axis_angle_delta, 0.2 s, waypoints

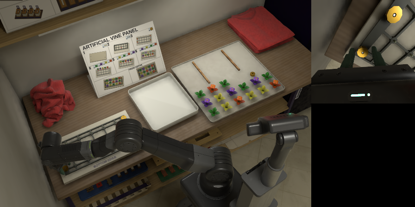R 488 551 45, 0 0 -100, 57 -82 0, 42. Base. Camera -439 561 1520, 53 -30 -79, -55 -84 -5

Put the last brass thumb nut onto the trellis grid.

position: 0.0 0.0 0.5; rotation: 0.06 -0.67 0.74 0.3
base: 0.0 0.0 0.0
